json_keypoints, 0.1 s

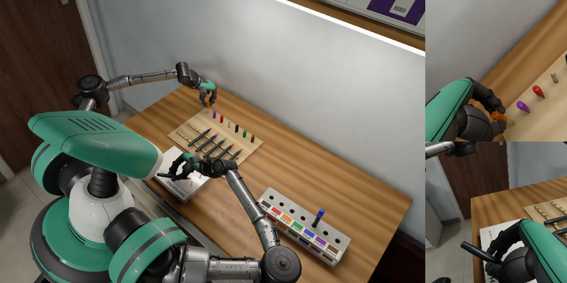R 358 34 76, -61 34 -71, 46 89 2, 8, tips 16 34 125, 24 57 126, 6 56 125, -11 43 56, -22 42 50. L 711 224 72, 0 1 -100, -99 15 0, 8, tips 15 -36 124, 24 -57 126, 6 -59 125, -10 -40 61, -21 -40 54. Base. Camera -3 -497 970, 48 46 -75, 71 -71 2
{"right": {"points": [431.6, -6.5, 161.3, 351.7, 21.9, 75.3, 364.7, 46.7, 75.9], "thumb": [15.8, 33.6, 124.5], "index": [24.0, 56.8, 125.8], "middle": [6.3, 56.4, 125.0], "ring": [-10.5, 42.8, 56.0], "little": [-22.0, 41.6, 50.5]}, "left": {"points": [710.4, 223.1, 192.2, 696.9, 226.1, 72.2, 724.2, 221.8, 72.2], "thumb": [15.2, -35.5, 124.3], "index": [23.7, -57.0, 125.6], "middle": [6.5, -59.3, 125.4], "ring": [-9.6, -40.5, 60.5], "little": [-20.7, -39.8, 54.3]}, "base": [0.0, 0.0, 0.000]}

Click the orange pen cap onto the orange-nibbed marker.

{"right": {"points": [430.7, -29.3, 193.6, 361.7, 1.2, 99.7, 371.2, 18.7, 100.6], "thumb": [16.2, 50.6, 119.5], "index": [21.9, 47.3, 122.9], "middle": [5.9, 49.6, 122.0], "ring": [-10.7, 43.0, 56.0], "little": [-21.6, 41.7, 50.3]}, "left": {"points": [700.9, 191.9, 214.7, 691.2, 194.6, 94.7, 710.8, 190.8, 94.7], "thumb": [16.0, -46.7, 120.2], "index": [22.2, -51.1, 123.5], "middle": [6.2, -53.5, 123.2], "ring": [-9.6, -41.5, 57.5], "little": [-20.6, -39.9, 52.7]}, "base": [-0.1, -0.1, 0.000]}
